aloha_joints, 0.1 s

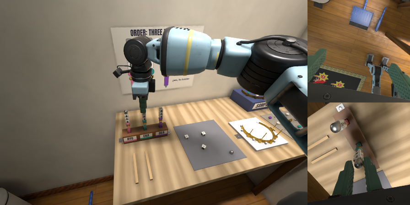R joints 140 20 -101 76 108 -89 -15, 587 -104 171, 0 0 -100, 94 -35 0, 19. L joints -1 125 43 98 119 -89 30, 489 381 246, 0 0 -100, 0 -100 0, 110. Torso joints 329. Base. Head -18 36. Camera 222 -27 465, 77 -25 -59, -31 -95 0
[-0.016, 2.182, 0.743, 1.715, 2.075, -1.559, 0.526, 1.00, 2.448, 0.346, -1.771, 1.329, 1.879, -1.562, -0.257, 0.17, 0.329, 0.000, 0.000, 0.000, -0.315, 0.629]

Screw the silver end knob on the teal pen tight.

[-0.014, 2.182, 0.744, 1.714, 2.075, -1.561, 0.527, 1.00, 2.428, 0.351, -1.735, 1.334, 1.849, -1.583, -0.753, 0.17, 0.328, 0.000, 0.000, 0.000, -0.314, 0.630]
